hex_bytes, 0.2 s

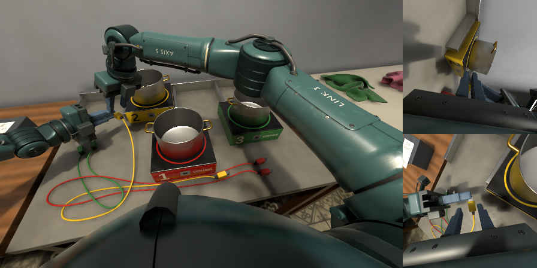R -270 303 387, -47 88 3, 52 25 82, 34. L -313 344 396, 54 25 80, 13 -97 21, 7. Base. Head -11 49. Camera 444, 0 75 66, 100 0 0

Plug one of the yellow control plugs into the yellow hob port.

800800800800800800AFE8047FC80D800800800FF5800800800800800
